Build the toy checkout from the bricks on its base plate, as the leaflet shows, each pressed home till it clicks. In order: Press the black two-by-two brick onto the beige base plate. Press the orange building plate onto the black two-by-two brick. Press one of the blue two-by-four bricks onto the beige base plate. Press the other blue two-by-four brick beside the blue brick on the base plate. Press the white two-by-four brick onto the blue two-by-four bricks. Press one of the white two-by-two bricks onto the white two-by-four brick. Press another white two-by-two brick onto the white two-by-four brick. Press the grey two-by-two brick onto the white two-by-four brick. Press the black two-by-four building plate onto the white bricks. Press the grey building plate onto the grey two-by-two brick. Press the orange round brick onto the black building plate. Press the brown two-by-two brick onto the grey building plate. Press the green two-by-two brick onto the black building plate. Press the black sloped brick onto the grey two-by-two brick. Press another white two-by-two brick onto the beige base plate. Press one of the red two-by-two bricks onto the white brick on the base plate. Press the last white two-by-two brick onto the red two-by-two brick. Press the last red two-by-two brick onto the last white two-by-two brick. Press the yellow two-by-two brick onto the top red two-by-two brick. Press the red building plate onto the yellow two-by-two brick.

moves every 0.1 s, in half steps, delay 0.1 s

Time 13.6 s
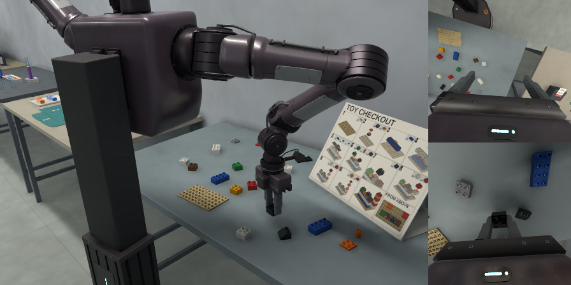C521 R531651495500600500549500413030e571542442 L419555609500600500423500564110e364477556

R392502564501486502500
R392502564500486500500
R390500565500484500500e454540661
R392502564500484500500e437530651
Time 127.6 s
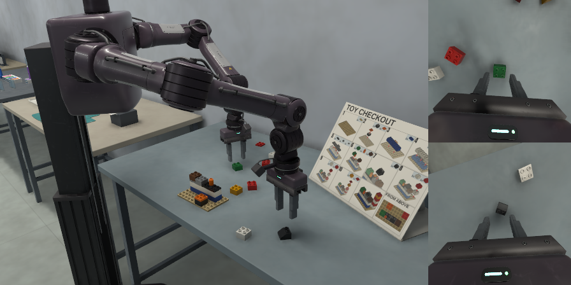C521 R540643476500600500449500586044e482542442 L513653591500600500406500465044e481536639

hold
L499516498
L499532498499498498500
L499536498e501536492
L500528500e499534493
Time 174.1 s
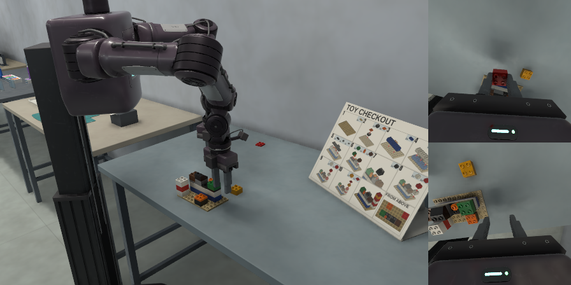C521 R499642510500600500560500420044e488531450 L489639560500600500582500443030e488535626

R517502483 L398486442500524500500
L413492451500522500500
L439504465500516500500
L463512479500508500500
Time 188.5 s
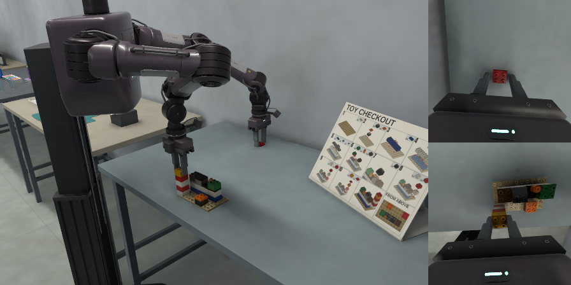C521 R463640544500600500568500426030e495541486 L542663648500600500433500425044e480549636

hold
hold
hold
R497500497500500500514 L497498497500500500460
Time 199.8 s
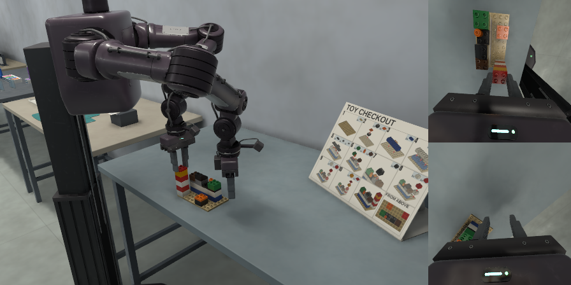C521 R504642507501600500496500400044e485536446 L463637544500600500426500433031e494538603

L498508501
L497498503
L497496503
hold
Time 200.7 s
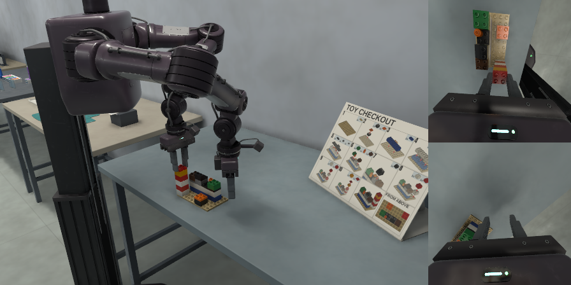C521 R504642506500600500496500400044e485536446 L463637544500600500426500433031e494538603

hold
L498498501500500500500
hold
hold
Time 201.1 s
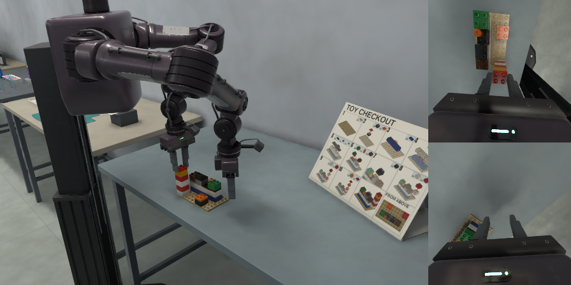C521 R504643506500600500496500400044e485536446 L463637544500600500426500433041e494538603

hold
L497488503
L497470503
L498452510e502456511
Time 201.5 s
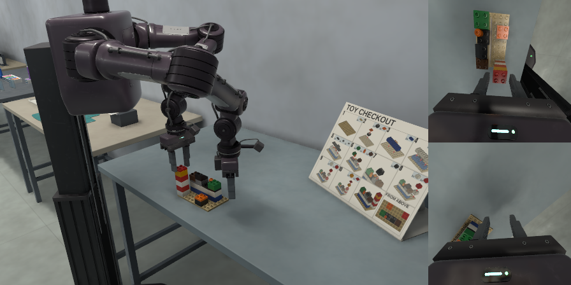C521 R504643506500600500496500400044e485536446 L463636544500600500426500433044e494537603

L498440525e498428520
L498440538e493432541
L498448547
L498460547
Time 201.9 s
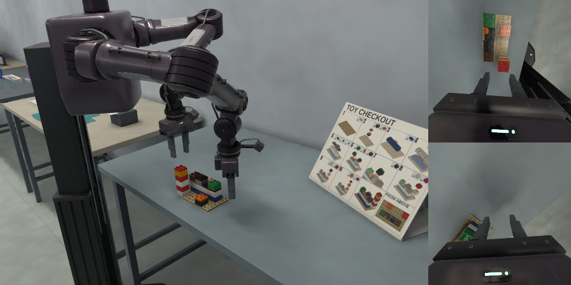C521 R504643506500600500496500400044e485536446 L463624549500600500426500433044e493524608

L499472535
L498484520
L498492507
L498498501
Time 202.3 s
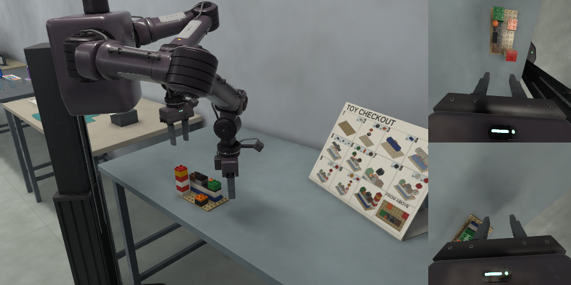C521 R504643507500600500496500400044e485536446 L463617557500600500426500433044e491519618

hold
hold
hold
hold
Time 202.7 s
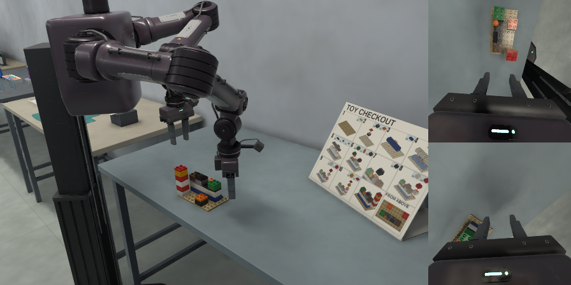C521 R504643506500600500496500400044e485536446 L463617556500600500426500433044e491519618

hold
hold
hold
hold
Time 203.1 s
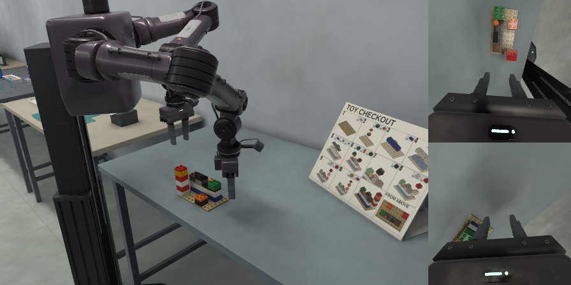C521 R504643507500600500496500400044e485536446 L463617556500600500426500433044e491519618

hold
hold
hold
hold
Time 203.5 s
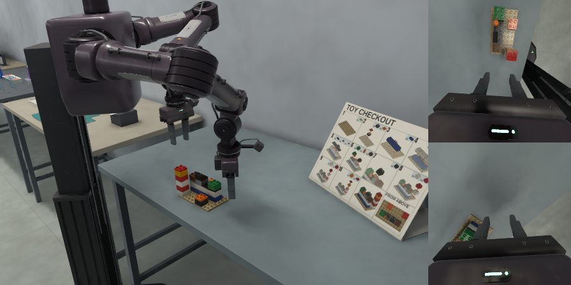C521 R504643506500600500496500400044e485536446 L463617556500600500426500433044e491519618

done
